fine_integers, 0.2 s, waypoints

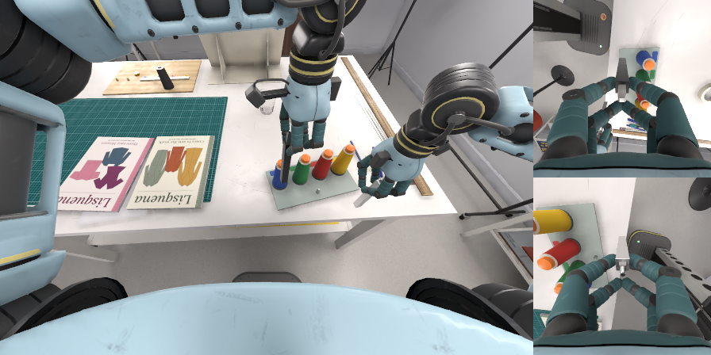R 332 -247 195, 0 0 -100, -98 -21 0, 11, tips 19 -13 131, 19 14 131, -19 6 128, -19 -6 128. L 372 -63 293, -3 -1 -100, 98 20 -3, 10, tips 19 13 131, 19 -13 130, -19 -6 128, -19 5 128. Base. Head 0 57. Camera 123 -2 557, 54 0 -84, 0 -100 0
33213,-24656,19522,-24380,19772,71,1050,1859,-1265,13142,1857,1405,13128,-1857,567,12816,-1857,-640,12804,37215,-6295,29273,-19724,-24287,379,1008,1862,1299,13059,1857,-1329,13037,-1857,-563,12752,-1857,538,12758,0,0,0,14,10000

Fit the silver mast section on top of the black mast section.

33183,-24653,19550,-24376,19774,61,0,1859,-207,12738,1857,-397,12324,-1857,-94,12507,-1857,-23,12494,37192,-6304,29286,-19724,-24285,381,0,1862,-39,12479,1857,930,11867,-1857,711,12079,-1857,-730,12112,1346,-3713,192,14,10000
